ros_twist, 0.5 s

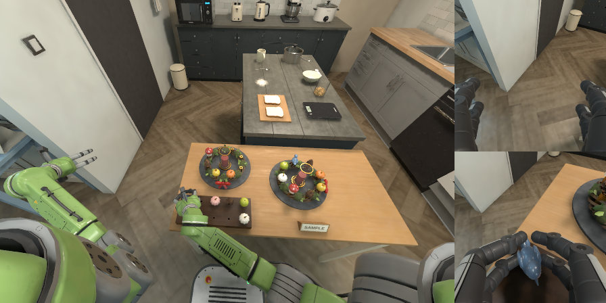R 423 211 884, 66 38 -65, 50 -87 1, 4, tips 18 -11 144, 18 9 143, -18 20 147, -18 -21 147. L 492 684 1029, 71 41 -57, 50 -87 0, 126, tips 18 74 147, 18 -74 147, -18 -74 147, -18 74 147. Base. Head 3 50. Camera 109 7 1600, 63 3 -77, 5 -100 0

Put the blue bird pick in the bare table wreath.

right_twist: {linear: {x: 0.002, y: -0.003, z: 0.060}, angular: {x: 0.00, y: 0.00, z: 0.02}}
right_gripper: {position: 0.001}
right_thumb: {thumb_x: 0.000, thumb_y: 0.000, thumb_z: 0.000}
right_index: {index_x: 0.000, index_y: 0.000, index_z: 0.000}
right_middle: {middle_x: 0.000, middle_y: 0.000, middle_z: 0.000}
right_ring: {ring_x: 0.000, ring_y: 0.000, ring_z: 0.000}
left_twist: {linear: {x: 0.000, y: 0.000, z: 0.000}, angular: {x: 0.00, y: 0.00, z: 0.00}}
left_gripper: {position: 0.126}
left_thumb: {thumb_x: 0.000, thumb_y: 0.000, thumb_z: 0.000}
left_index: {index_x: 0.000, index_y: 0.000, index_z: 0.000}
left_middle: {middle_x: 0.000, middle_y: 0.000, middle_z: 0.000}
left_ring: {ring_x: 0.000, ring_y: 0.000, ring_z: 0.000}
cmd_vel: {linear: {x: 0.000, y: 0.000}, angular: {z: 0.000}}
head: {pan: 0.00, tilt: 0.00}
